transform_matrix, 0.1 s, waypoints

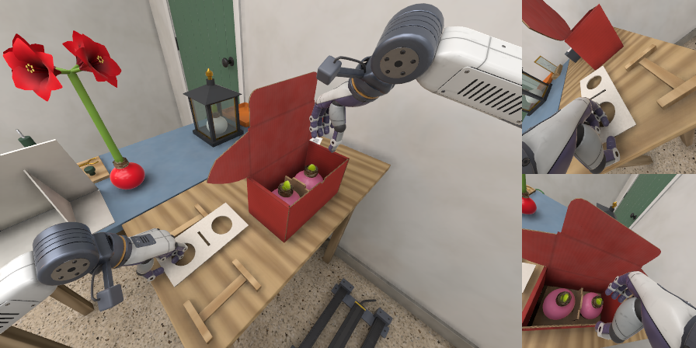R 535 -177 1059, 0 0 -100, 97 26 0, 51, tips 15 14 124, 21 79 126, 4 80 125, -13 80 121, -28 81 109. L 383 206 804, 2 2 -100, -68 73 0, 10, tips 18 -29 107, 18 -63 108, 6 -44 64, -10 -42 58, -22 -41 52. Base. Head -4 40. Camera 135 -5 1297, 77 -5 -64, -6 -100 0
right matrix: -0.255 0.967 -0.002 0.535 0.967 0.255 -0.002 -0.177 -0.001 -0.003 -1.000 1.059; gripper: 0.051; thumb: 0.015 0.014 0.124; index: 0.021 0.079 0.126; middle: 0.004 0.080 0.125; ring: -0.013 0.080 0.121; little: -0.028 0.081 0.109
left matrix: -0.731 -0.683 0.022 0.383 -0.682 0.731 0.022 0.206 -0.031 0.001 -1.000 0.804; gripper: 0.010; thumb: 0.018 -0.029 0.107; index: 0.018 -0.063 0.108; middle: 0.006 -0.044 0.064; ring: -0.010 -0.042 0.058; little: -0.022 -0.041 0.052
base: 0.000 0.000 0.000
head: -0.062 0.697

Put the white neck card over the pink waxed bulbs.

right matrix: -0.262 0.965 0.001 0.535 0.965 0.262 -0.009 -0.177 -0.009 -0.001 -1.000 1.059; thumb: 0.015 0.013 0.124; index: 0.021 0.081 0.126; ring: -0.013 0.080 0.122; little: -0.028 0.082 0.109
left matrix: -0.729 -0.684 0.022 0.383 -0.684 0.729 0.020 0.206 -0.030 0.000 -1.000 0.810; gripper: 0.000; thumb: 0.017 -0.031 0.105; index: 0.019 -0.059 0.106; middle: 0.006 -0.045 0.064
head: -0.061 0.695
